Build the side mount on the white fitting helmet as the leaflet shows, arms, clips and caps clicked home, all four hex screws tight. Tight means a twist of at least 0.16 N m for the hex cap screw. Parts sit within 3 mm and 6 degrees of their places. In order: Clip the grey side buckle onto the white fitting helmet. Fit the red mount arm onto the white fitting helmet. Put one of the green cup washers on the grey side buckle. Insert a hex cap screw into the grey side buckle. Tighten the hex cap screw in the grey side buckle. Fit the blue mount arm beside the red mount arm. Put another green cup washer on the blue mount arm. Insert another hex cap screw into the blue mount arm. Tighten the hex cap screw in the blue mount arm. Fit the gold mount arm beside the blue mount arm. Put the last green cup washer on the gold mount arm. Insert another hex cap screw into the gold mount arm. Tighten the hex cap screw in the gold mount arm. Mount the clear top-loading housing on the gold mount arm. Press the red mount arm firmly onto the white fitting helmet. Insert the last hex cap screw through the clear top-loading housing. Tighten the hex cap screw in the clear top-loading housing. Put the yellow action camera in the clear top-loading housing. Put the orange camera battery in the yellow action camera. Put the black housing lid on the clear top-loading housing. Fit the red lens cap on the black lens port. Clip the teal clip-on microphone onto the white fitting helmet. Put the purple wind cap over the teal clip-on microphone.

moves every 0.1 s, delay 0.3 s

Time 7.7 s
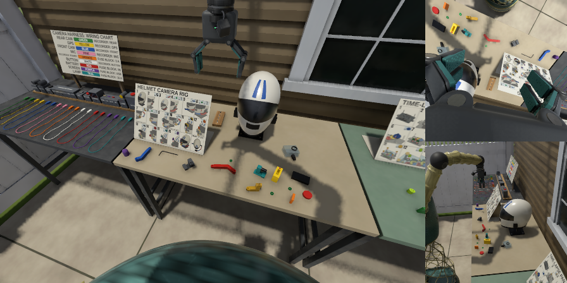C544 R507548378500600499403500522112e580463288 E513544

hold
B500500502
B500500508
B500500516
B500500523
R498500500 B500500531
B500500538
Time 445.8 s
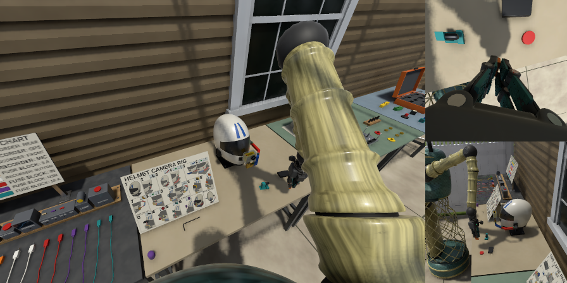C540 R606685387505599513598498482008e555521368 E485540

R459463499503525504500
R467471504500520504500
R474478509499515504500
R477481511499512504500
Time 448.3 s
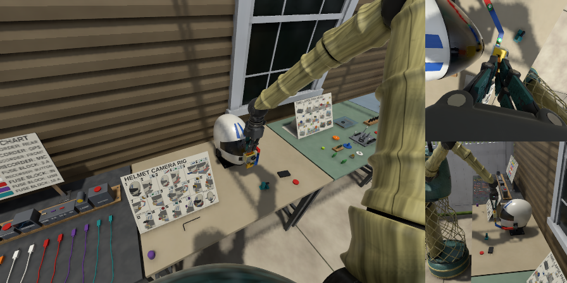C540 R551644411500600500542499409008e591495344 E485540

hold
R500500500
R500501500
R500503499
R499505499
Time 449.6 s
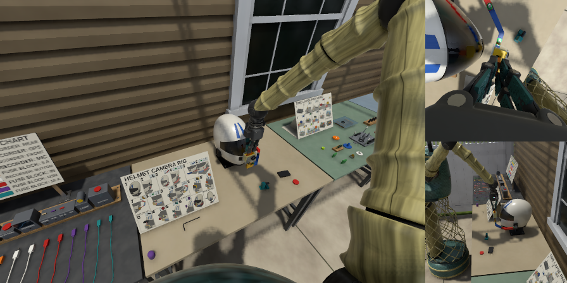C540 R551645411500600500542500409008e591495345 E485540

R500502500
R501502501
hold
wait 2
R499502500
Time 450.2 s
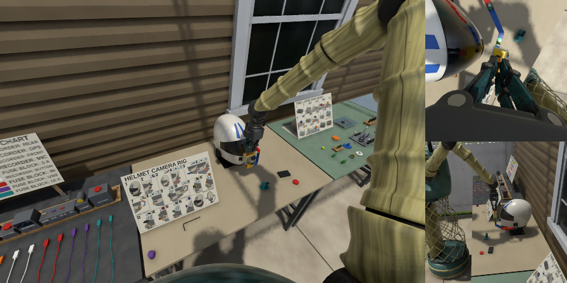C540 R551645412500600500542500409008e591496346 E485540

hold
R499501499
R500501499
hold
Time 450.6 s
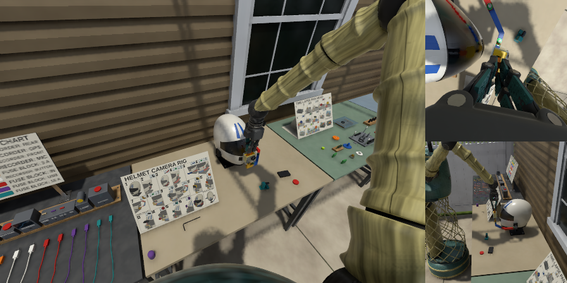C540 R551646412500600500542500409008e591496346 E485540

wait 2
R501502501
R501501502
hold
R499502501
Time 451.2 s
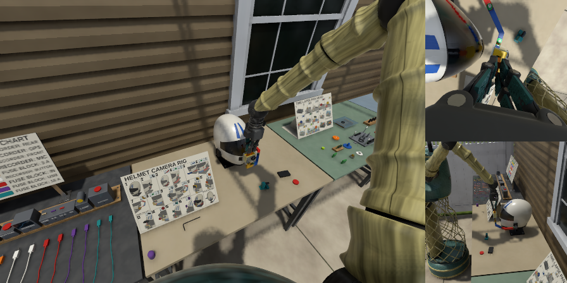C540 R551646412500600500542500409008e591495345 E485540

R497501500
R497499499
R498498498
R498498497
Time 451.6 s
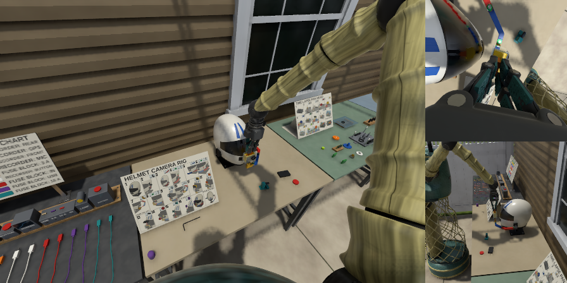C540 R551646412500600500542499409008e590496346 E485540

R499499497500500501500
R499499497
R500499497
R501499498
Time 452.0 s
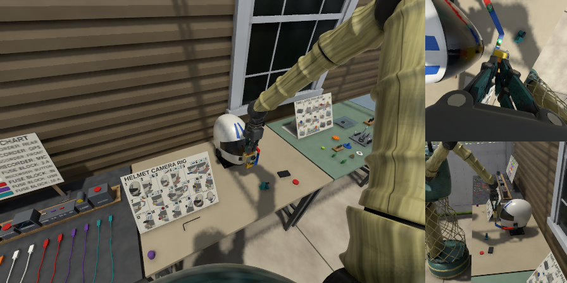C540 R551646412501600500542500409008e589495346 E485540

R501499499
R500500500
R500500500
hold
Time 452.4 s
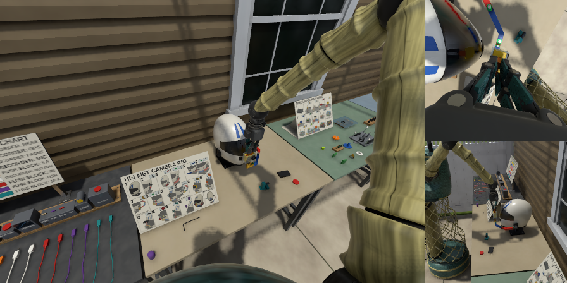C540 R551646411501600501542500409008e590495345 E485540

hold
R499503500
R499506500
R500508500
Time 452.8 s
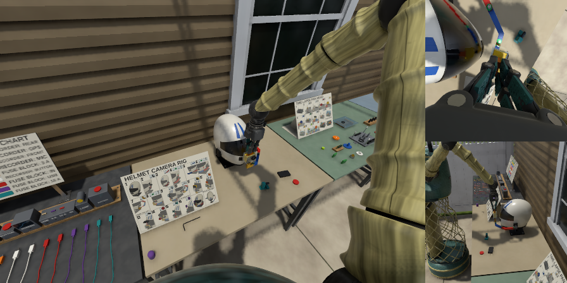C540 R552646411500600500542500409008e591496345 E485540

R500508500500500500510
hold
hold
hold
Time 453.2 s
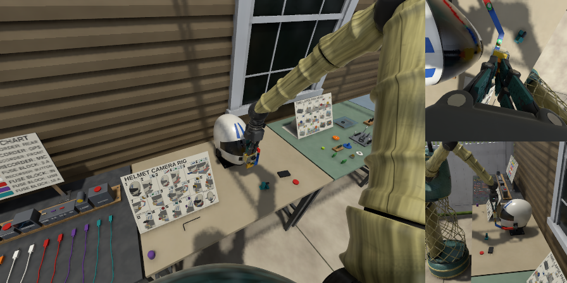C540 R552648412500600500542500409008e590497347 E485540

hold
R499499500
R499496500
R500493500
R501491499
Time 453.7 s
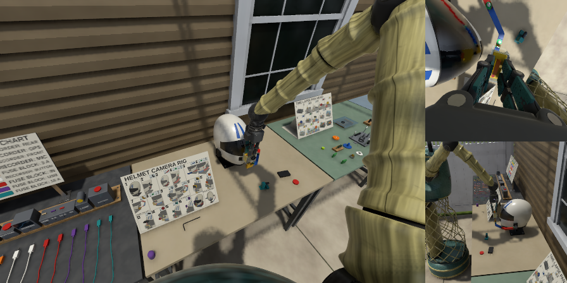C540 R552650412500600500542500409018e590498347 E485540

R506490501
R513491505500501500500
R525496509500502500500
R536501513500502500500
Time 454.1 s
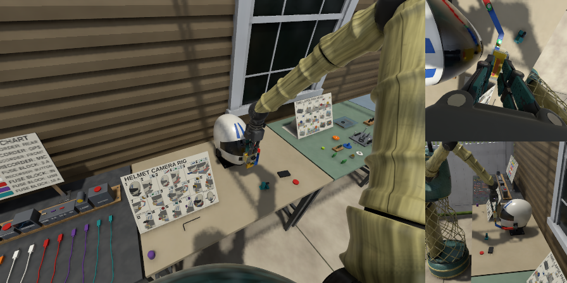C540 R552647412500600500542500409018e591496346 E485540

R547506516500503500500
R554511518500504500540
R555516517500505499540
R553521516500505499540
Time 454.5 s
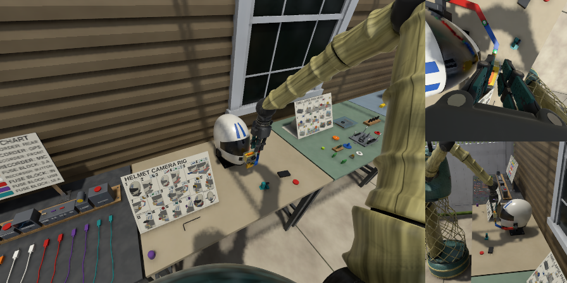C540 R562645415500600500540500408018e599498344 E485540

R548528512501505499530
R542536507501506499500
R534544502501506500500e515532511
R527550498501505500500e512535513
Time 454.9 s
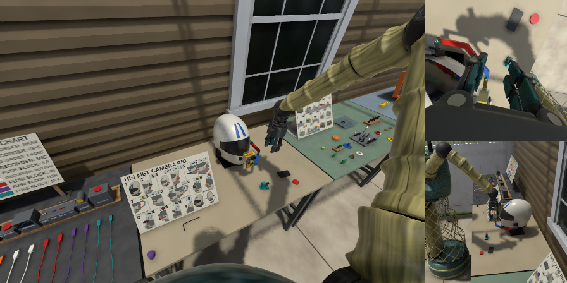C540 R586652423500600499533499406058e611507344 E485540

R526554495500505500500
R525552495501504500500
R524545496501503500500
R523536497
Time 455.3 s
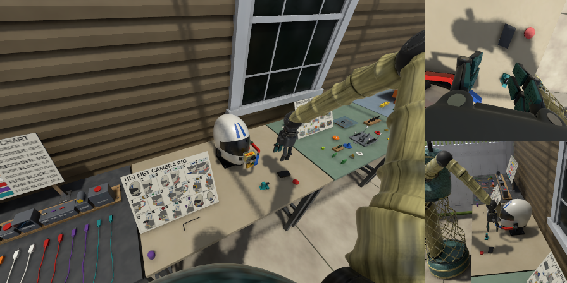C540 R602671424500600500525500403062e618521349 E485540

R518524498501501500500
R512514499
R505505500
hold
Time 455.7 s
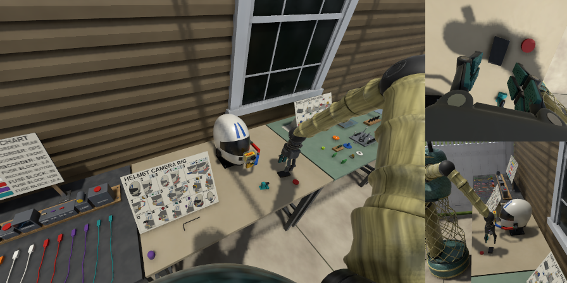C540 R612690423500600499520499402062e622536352 E485540

hold
hold
hold
hold
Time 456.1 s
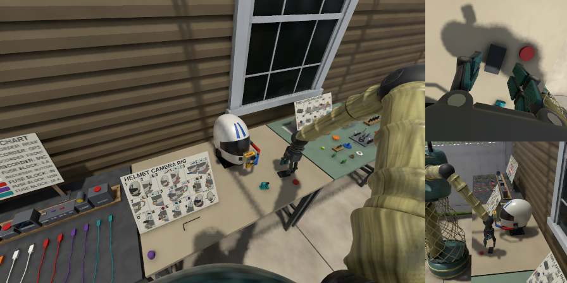C540 R617695423500600500520500402062e624540353 E485540

hold
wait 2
R498502500
R498507501
R498512501
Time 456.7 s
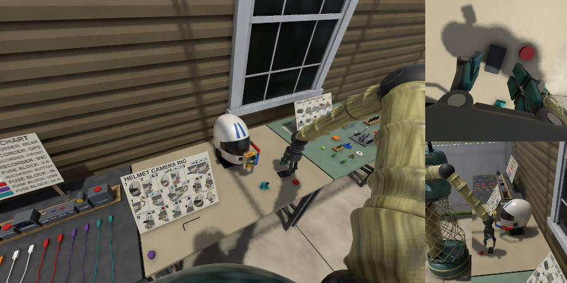C540 R617695423500600500520500402062e624540353 E485540

R498515500500499499500
R499516501
R498518500
R499516499
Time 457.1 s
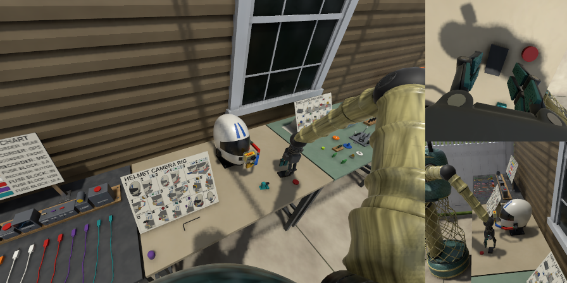C540 R617699423500600500520500402062e623542354 E485540

R500513500
R500509500
R499505499
hold
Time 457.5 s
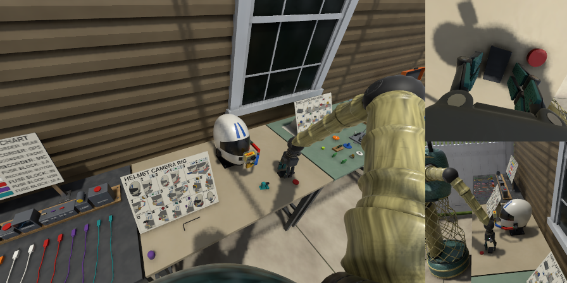C540 R616707423501600500521500402062e621548357 E485540

R499500499
R499500499500500500460
R499499500500500500460
R500499500500500500460
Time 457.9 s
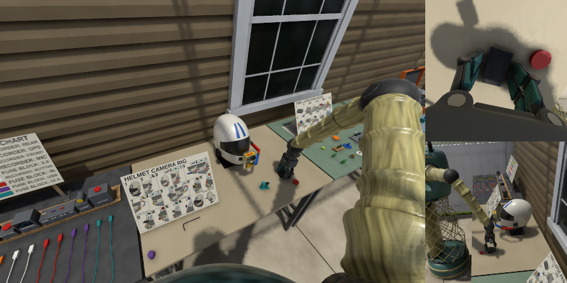C540 R616709423501600500521500402062e621550358 E485540

R500499499500500500460
R500499499500500500490
R499499500500500500490
R499500500500500500490
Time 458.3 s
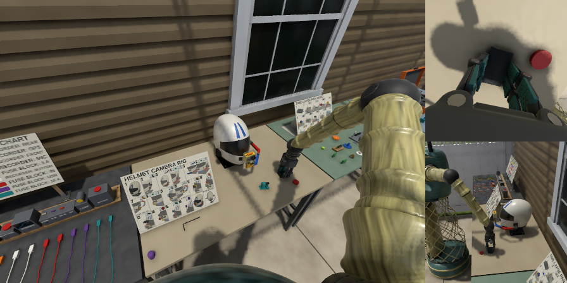C540 R616709423500600500521500402039e621550358 E485540

hold
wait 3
R500496499
R499491499
R495482499
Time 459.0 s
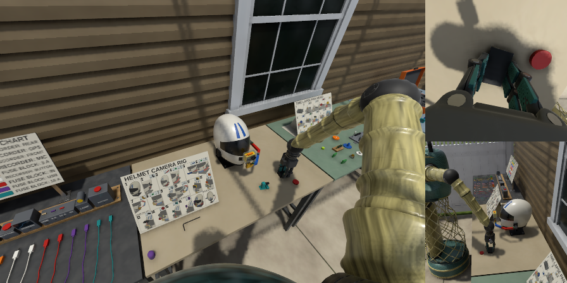C540 R616709423500600500521500402039e621550358 E485540

R491472498500499500500
R486461497499498500500
R480453496499498500500
R474447495499498500500e495458487
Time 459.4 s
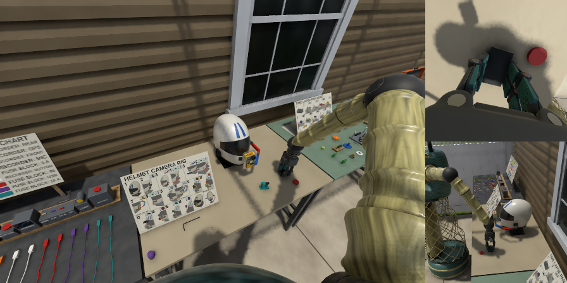C540 R615704423500600500521500402039e621547357 E485540

R470443495499497500500
R470442496499497500500
R469442497499497500500
R468443497499496500500
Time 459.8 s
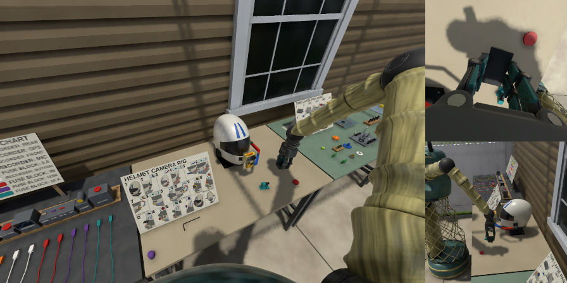C540 R606683421500600500524500403039e620531352 E485540

R466444497499496500500
R463447496499497500500
R459451495499497500500
R454459493499496500500
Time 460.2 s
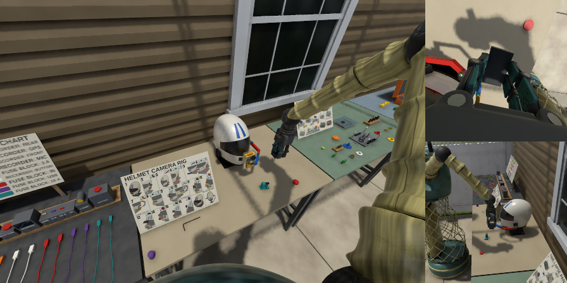C540 R592658420500600500530500404039e615512345 E485540

R449468491499495500500e480479494
R445482488500495500500
R445497486500496500500
R450508486500497501500
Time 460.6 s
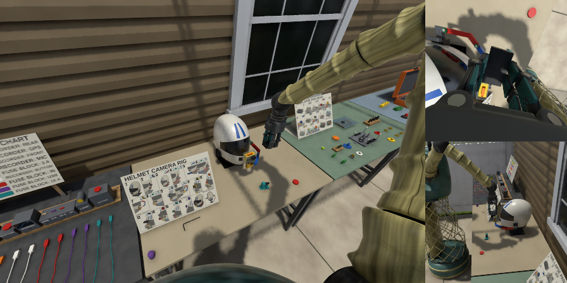C540 R574639418500600500535500406039e607498339 E485540

R458514487500497501500
R471514489
R482510493500499500500
R492505496
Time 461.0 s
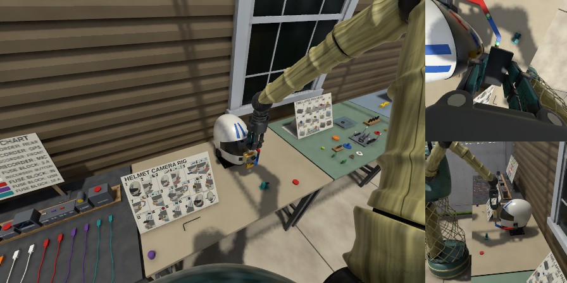C540 R552638412501600500540499408039e594492341 E485540

R497501499
hold
hold
hold
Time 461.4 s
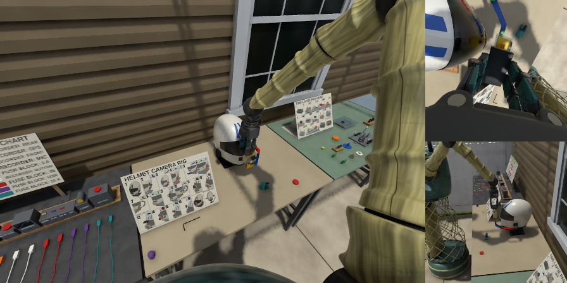C540 R545642409501600500542499409039e586492344 E485540

hold
R503501500
R506504502501499501500
R510508503
R513510504501500501500
